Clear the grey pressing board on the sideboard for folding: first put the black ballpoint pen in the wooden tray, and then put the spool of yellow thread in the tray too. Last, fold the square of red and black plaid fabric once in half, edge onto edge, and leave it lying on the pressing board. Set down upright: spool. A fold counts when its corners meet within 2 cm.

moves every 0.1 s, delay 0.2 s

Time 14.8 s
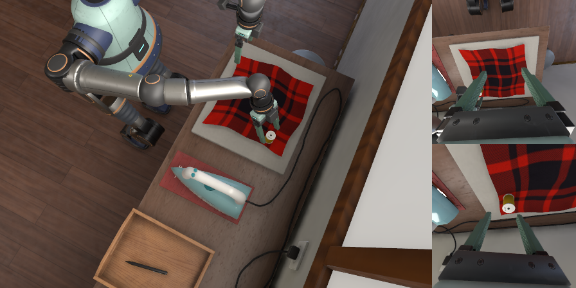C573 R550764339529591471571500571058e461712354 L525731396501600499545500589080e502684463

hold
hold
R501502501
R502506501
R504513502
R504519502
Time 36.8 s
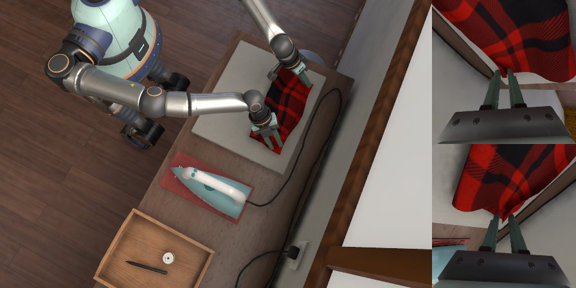C573 R557778333544583467590460517020e460719347 L589778391556582486456543578020e513715455

R499492500 L499492500
R498484501 L498484501
R496476502500500499540 L496476502500500500540
R492467503500500500540 L493467504500500500540
R489461503500500500540 L490461506500500500540
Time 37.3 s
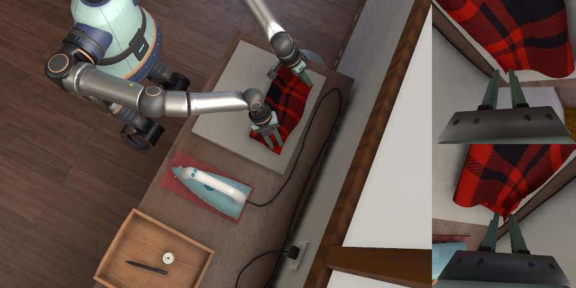C573 R557773334544583467590459517020e459715346 L588773392556582486456543578020e512711457

R488462503500500500540 L489462506500500500540
R488467503500500500540 L490467506500500500540e495477510
R492479502 L493479504500500500533
R496490501 L497490503
L499497501500500501500
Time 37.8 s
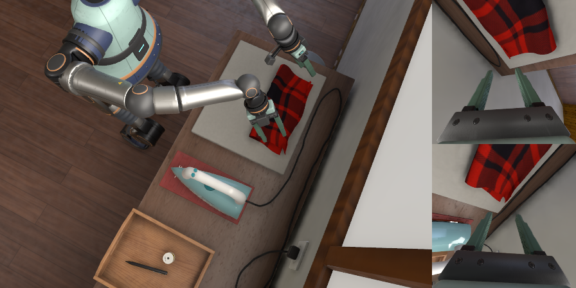C573 R551754335545583467589459518062e454703341 L583754394556582486456544578060e510699463

hold
R500500499
hold
R500501500500500500460 L501501499500500500460
R501502500499499501460 L502503499499499501460
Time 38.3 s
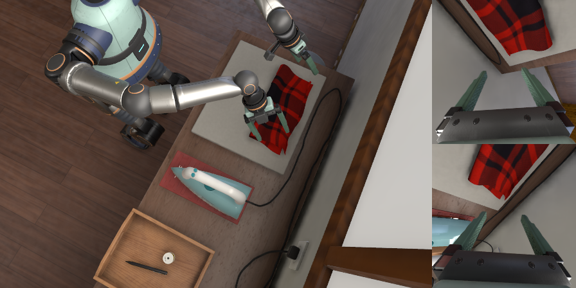C573 R550752335545583467589459518080e453703341 L582752395556582486456544578080e510699463

R503504498497497501460 L503506499497498502460
R506507497494495502461 L507511499494496505460
R509511495490492503500 L512516499492494507460
R512514494488490503500 L514521497490492509460
R513515493487489503500 L515523496488491510460
